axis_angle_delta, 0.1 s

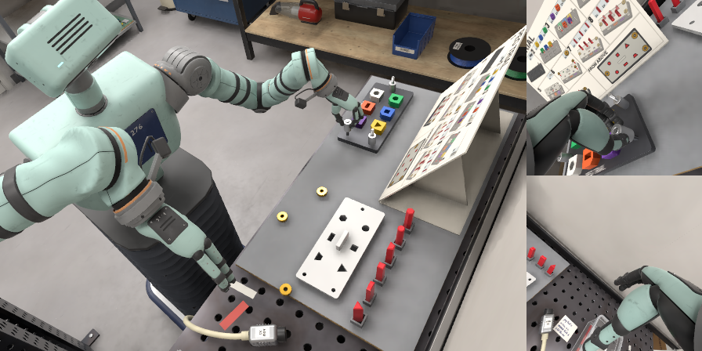R 525 -110 367, 0 0 -100, 100 0 0, 81, tips 13 -10 103, 18 89 104, 3 89 105. L 385 457 74, 0 4 -100, -93 -36 -2, 12, tips 13 -27 104, 18 -51 105, 3 -52 105. Base. Camera 823 -190 866, -51 38 -78, 75 64 -18

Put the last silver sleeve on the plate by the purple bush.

right position: 0.0 0.0 0.0
left position: 0.0 0.0 -1.7; gripper: 0.0; thumb: 0.1 -1.2 -0.4; index: 0.0 0.7 -0.3; middle: 0.0 0.4 -0.1
base: 0.0 0.0 0.0
